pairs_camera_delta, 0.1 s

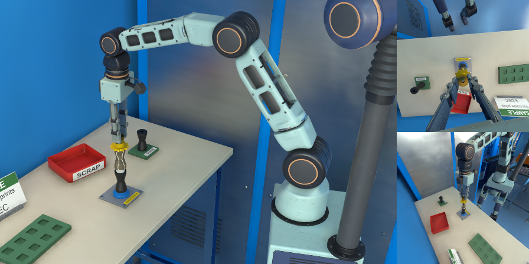R -229 3 1593, -4 87 49, -31 46 -83, 27. Base. Camera 1865, 4 -87 -49

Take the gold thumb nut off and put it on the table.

position x=-2 y=+0 z=+1 rotation rx=+1.0 ry=-22.7 rz=-12.7 grip=-8 | base forward=+0 left=+0 turn_left=+0.0
